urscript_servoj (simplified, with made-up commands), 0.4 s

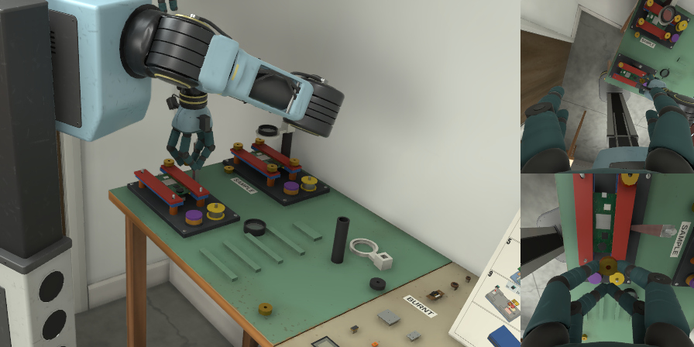R joints 60 38 -85 125 -117 93 -77, 327 -85 128, 0 -1 -100, 95 -31 0, 19, tips 19 -16 131, 19 19 131, -19 5 130, -19 -5 130. L joints 128 36 -97 104 -57 97 -22, 398 107 438, 0 0 -100, 0 -100 0, 112, tips 19 66 131, 19 -66 131, -19 -66 131, -19 66 131. Torso joints 755. Base. Camera -737 -825 759, 79 42 -45, 50 -86 8
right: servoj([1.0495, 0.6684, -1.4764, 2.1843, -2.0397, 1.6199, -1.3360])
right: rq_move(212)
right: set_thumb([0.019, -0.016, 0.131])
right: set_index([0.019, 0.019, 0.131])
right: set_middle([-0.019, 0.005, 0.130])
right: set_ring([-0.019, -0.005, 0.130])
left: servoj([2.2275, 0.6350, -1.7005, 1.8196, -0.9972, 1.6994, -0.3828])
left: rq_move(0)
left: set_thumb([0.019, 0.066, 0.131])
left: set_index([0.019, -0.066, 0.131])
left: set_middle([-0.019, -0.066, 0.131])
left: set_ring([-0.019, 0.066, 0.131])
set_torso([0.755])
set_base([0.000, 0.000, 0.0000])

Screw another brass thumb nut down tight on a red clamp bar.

right: servoj([1.1232, 0.2755, -1.5541, 1.8751, -2.0172, 1.5964, -1.7334])
right: rq_move(246)
right: set_thumb([0.019, 0.002, 0.123])
right: set_index([0.018, -0.011, 0.116])
right: set_middle([-0.019, -0.019, 0.115])
right: set_ring([-0.019, 0.019, 0.115])
left: servoj([2.2275, 0.6360, -1.7000, 1.8207, -0.9964, 1.6988, -0.3822])
set_base([0.000, 0.000, 0.0002])
